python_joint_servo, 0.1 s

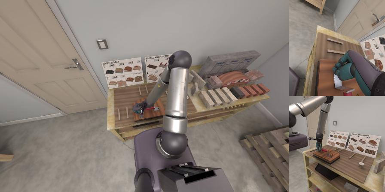R joints 18 59 25 125 150 17 143, 380 128 863, -5 -7 -100, 50 86 -8, 0, tips 11 38 123, 19 43 123, 3 58 126, -14 57 122, -28 50 109. Torso joints 807. Base. Camera 11 140 1681, 55 -11 -83, -20 -98 0
arm.servo_j([0.319, 1.026, 0.443, 2.188, 2.619, 0.293, 2.495])
arm.gripper.move(0.000)
arm.move_thumb(0.011, 0.038, 0.123)
arm.move_index(0.019, 0.043, 0.123)
arm.move_middle(0.003, 0.058, 0.126)
arm.move_ring(-0.014, 0.057, 0.122)
arm.move_little(-0.028, 0.050, 0.109)
torso.move(0.807)
base.move(0.000, 0.000, 0.000)

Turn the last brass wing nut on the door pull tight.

arm.servo_j([0.316, 1.019, 0.442, 2.184, 2.626, 0.288, 2.499])
arm.move_thumb(0.012, 0.037, 0.123)
arm.move_index(0.020, 0.043, 0.123)
arm.move_middle(0.002, 0.060, 0.126)
arm.move_ring(-0.014, 0.058, 0.122)
arm.move_little(-0.028, 0.051, 0.109)
